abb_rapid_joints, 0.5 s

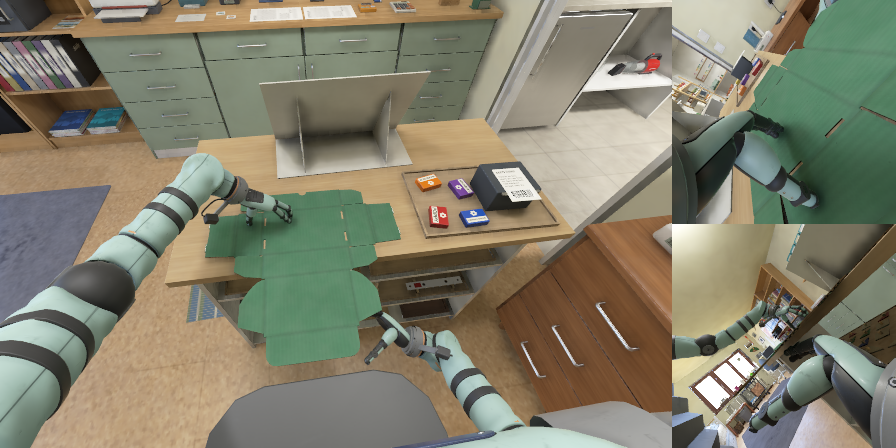R joints -9 12 -13 72 152 -88 -12, 259 -86 834, -28 94 18, 96 26 12, 81, tips 13 -11 103, 18 89 104, 3 90 105. L joints 53 21 -34 49 103 -82 -53, 561 93 874, 9 -2 -100, 1 100 -2, 81, tips 12 11 103, 18 -89 104, 3 -90 105. Torso joints 329. Base. Head -8 50. Camera 92 -11 1452, 60 -9 -79, -14 -99 1
T_ROB_R: MoveAbsJ [-9.2,11.6,-12.6,72.0,152.4,-88.1,-12.0], vmax, fine, tool0;
T_ROB_R: g_MoveTo 80.6;
T_ROB_R: Set_thumb [12.7,-10.7,103.2];
T_ROB_R: Set_index [18.1,89.4,104.1];
T_ROB_R: Set_middle [3.4,89.7,105.2];
T_ROB_L: MoveAbsJ [53.2,20.9,-34.5,49.4,102.8,-81.8,-53.3], vmax, fine, tool0;
T_ROB_L: g_MoveTo 80.6;
T_ROB_L: Set_thumb [12.5,10.8,102.6];
T_ROB_L: Set_index [17.5,-89.1,104.2];
T_ROB_L: Set_middle [3.3,-89.7,105.4];
Set_torso [329.4];
Set_base [0.0,0.0,0.0];
Set_head [-7.9,49.9];

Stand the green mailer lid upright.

T_ROB_R: MoveAbsJ [-12.3,12.6,-12.4,80.8,149.5,-83.9,-10.2], vmax, fine, tool0;
T_ROB_R: Set_thumb [12.6,-10.3,103.3];
T_ROB_R: Set_index [18.1,89.0,104.3];
T_ROB_R: Set_middle [3.4,89.6,105.3];
T_ROB_L: MoveAbsJ [53.6,19.6,-34.3,45.8,102.4,-80.9,-56.0], vmax, fine, tool0;
T_ROB_L: Set_thumb [12.9,10.4,103.1];
T_ROB_L: Set_index [17.8,-89.0,104.3];
T_ROB_L: Set_middle [3.4,-89.8,105.4];
Set_head [-7.8,49.9];
